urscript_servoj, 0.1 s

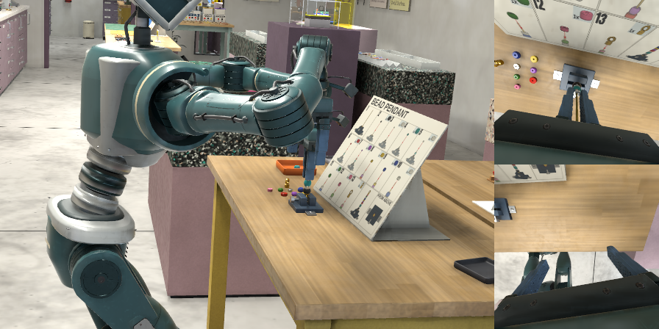R joints 116 78 -89 132 -68 106 -123, 297 -301 1054, 0 -1 -100, 0 -100 1, 110. L joints 91 5 -89 82 -89 91 -115, 447 -51 938, 0 0 -100, -21 -98 0, 13. Torso joints 362. Base. Camera -439 -1637 1383, 40 89 -23, 92 -40 6
servoj([2.0216, 1.3641, -1.5526, 2.2974, -1.1867, 1.8539, -2.1537]) # right
rq_move(0) # right
servoj([1.5824, 0.0905, -1.5560, 1.4332, -1.5583, 1.5877, -2.0123]) # left
rq_move(225) # left
set_torso([0.362])
set_base([0.000, 0.000, 0.0000])

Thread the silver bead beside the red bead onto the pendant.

servoj([2.0216, 1.3635, -1.5524, 2.2964, -1.1862, 1.8544, -2.1539]) # right
servoj([1.5799, 0.0908, -1.5583, 1.4342, -1.5607, 1.5847, -2.0117]) # left
rq_move(200) # left
set_base([0.000, 0.000, -0.0001])
